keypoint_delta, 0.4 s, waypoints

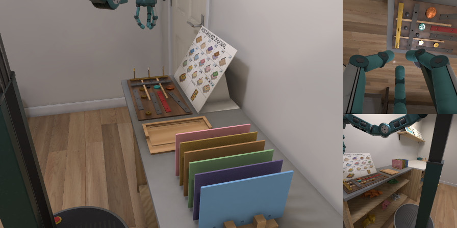R -115 340 1460, 0 100 0, -17 0 -99, 25, tips 0 -21 153, 18 10 152, -18 10 152. Base. Camera 630, 0 49 87, 100 0 0

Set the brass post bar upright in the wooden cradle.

R500601501501500504499500495t500500500i501500500m500500500
